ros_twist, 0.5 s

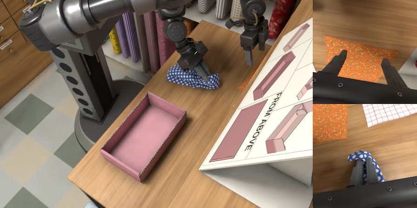R 499 -41 53, 63 -14 -76, -22 -98 0, 8. L 641 97 77, 26 -6 -97, 28 96 2, 78. Base. Camera 648 -710 887, -27 49 -83, 92 38 -8

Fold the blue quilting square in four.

right_twist: {linear: {x: 0.040, y: -0.009, z: -0.036}, angular: {x: -0.01, y: -0.04, z: -0.01}}
right_gripper: {position: 0.005}
left_twist: {linear: {x: 0.000, y: 0.000, z: 0.000}, angular: {x: 0.00, y: 0.00, z: 0.00}}
left_gripper: {position: 0.078}
cmd_vel: {linear: {x: 0.000, y: 0.000}, angular: {z: 0.000}}
